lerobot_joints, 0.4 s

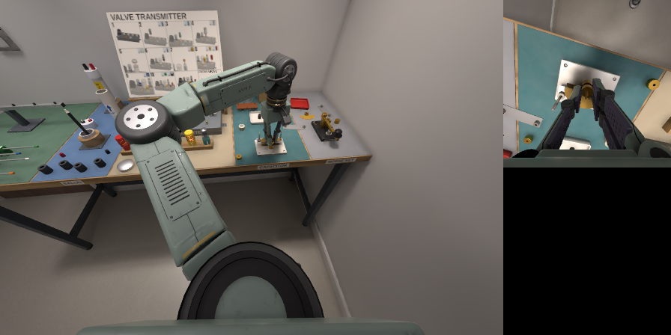R joints -41 104 83 97 -105 -95 -79, 735 -84 59, 0 0 -100, -36 93 0, 18. Torso joints 607. Base. Camera 233 -1 483, 64 -1 -76, -1 -100 0
{"j1.pos": -40.5, "j2.pos": 104.0, "j3.pos": 83.4, "j4.pos": 96.8, "j5.pos": -104.5, "j6.pos": -94.6, "j7.pos": -78.8, "grip.pos": 15, "t1.pos": 607.4, "forward.pos": 0.0, "left.pos": 0.0, "turn_left.pos": 0.0}

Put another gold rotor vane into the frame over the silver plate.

{"j1.pos": -40.6, "j2.pos": 103.3, "j3.pos": 84.1, "j4.pos": 97.2, "j5.pos": -103.7, "j6.pos": -94.0, "j7.pos": -79.0, "grip.pos": 0, "t1.pos": 607.4, "forward.pos": 0.0, "left.pos": 0.0, "turn_left.pos": 0.0}
